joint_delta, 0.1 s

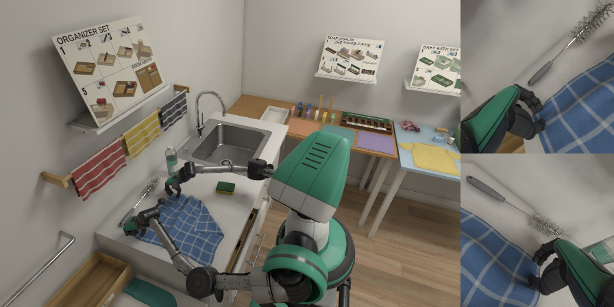R joints 83 25 -67 65 -135 71 -137, 706 -145 157, 0 0 -100, 100 -8 0, 25, tips 15 27 124, 23 67 125, 6 67 125, -10 40 66, -21 39 59. L joints 77 17 -50 57 38 -69 25, 726 126 157, 2 0 -100, -100 7 -2, 18, tips 15 -31 124, 24 -64 125, 6 -64 125, -10 -41 66, -21 -39 59. Torso joints 227. Base. Camera 79 692 1164, 29 -75 -59, -93 -36 1

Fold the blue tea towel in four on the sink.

R498499499498499498500479t501515496i499493499m500494498r500500497l500500498 L498499499497499503499482t501486496i499507498m500506498r500500497l501500497
